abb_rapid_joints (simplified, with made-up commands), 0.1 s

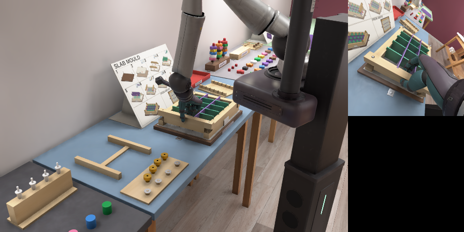R joints -49 56 -4 114 119 -41 -5, 389 158 931, 14 1 -99, 38 -93 4, 19, tips 15 29 124, 23 64 125, 6 64 126, -10 43 56, -22 41 51. Torso joints 860. Base. Camera -552 928 1524, 72 -54 -44, -60 -80 1
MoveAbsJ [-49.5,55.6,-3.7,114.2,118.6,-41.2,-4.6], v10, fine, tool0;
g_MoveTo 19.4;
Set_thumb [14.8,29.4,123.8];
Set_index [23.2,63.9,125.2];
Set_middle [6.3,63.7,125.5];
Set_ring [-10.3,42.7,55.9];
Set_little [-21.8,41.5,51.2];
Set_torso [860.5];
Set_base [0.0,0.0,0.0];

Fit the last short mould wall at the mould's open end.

MoveAbsJ [-49.8,57.9,-3.9,113.1,117.8,-40.4,-3.1], v100, fine, tool0;
g_MoveTo 4.5;
Set_thumb [14.5,41.7,120.2];
Set_index [22.7,58.7,124.1];
Set_middle [5.6,57.4,122.9];
Set_ring [-10.6,42.2,56.2];
Set_little [-21.4,41.4,51.3];
Set_base [-0.1,0.0,0.0];
